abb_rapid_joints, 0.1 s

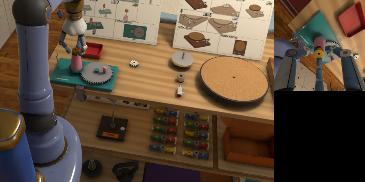R joints -3 7 -6 108 1 67 63, 419 -14 133, -1 1 -100, 41 -91 -1, 35, tips 0 -26 147, 22 13 146, -22 13 146. Torso joints 446. Base. Camera -631 -345 966, 72 5 -69, 14 -99 8
MoveAbsJ [-2.9,7.2,-5.7,107.9,1.1,66.5,62.7], vmax, fine, tool0;
g_MoveTo 35.4;
Set_thumb [0.0,-25.9,146.6];
Set_index [22.2,13.1,146.4];
Set_middle [-22.1,12.6,146.3];
Set_torso [445.5];
Set_base [0.0,0.0,0.0];

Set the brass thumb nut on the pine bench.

MoveAbsJ [-3.8,7.4,-6.5,107.7,1.1,66.8,90.0], vmax, fine, tool0;
g_MoveTo 35.9;
Set_thumb [0.0,-25.3,146.6];
Set_index [22.1,13.1,146.4];
Set_middle [-22.6,12.9,146.3];
